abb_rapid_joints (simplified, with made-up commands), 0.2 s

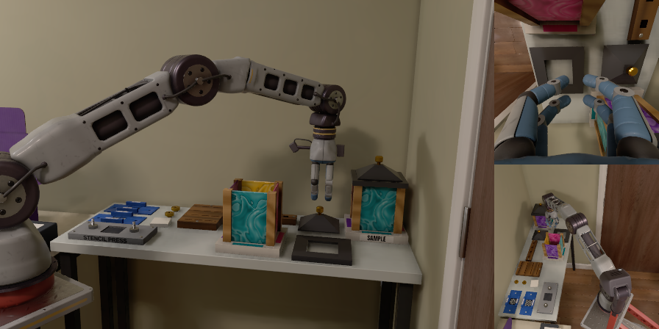R joints 26 57 47 0 77 -50, 956 -329 144, 0 0 -100, 91 41 0, 20, tips 18 -18 146, 18 18 146, -18 18 147, -18 -18 147. Torso joints 415. Base. Camera -138 -849 470, 80 56 -20, 57 -82 1
MoveAbsJ [26.0,56.8,46.5,0.0,76.7,-50.4], v10, fine, tool0;
g_MoveTo 20.1;
Set_thumb [17.9,-18.3,146.5];
Set_index [18.4,17.8,146.4];
Set_middle [-18.4,18.0,146.6];
Set_ring [-18.4,-17.8,146.6];
Set_torso [414.8];
Set_base [0.0,0.0,0.0];

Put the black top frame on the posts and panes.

MoveAbsJ [27.2,54.4,52.3,0.0,73.3,-51.6], v150, fine, tool0;
g_MoveTo 35.7;
Set_thumb [18.0,-27.3,146.4];
Set_index [18.4,26.8,146.4];
Set_middle [-18.4,27.0,146.6];
Set_ring [-18.4,-26.8,146.6];
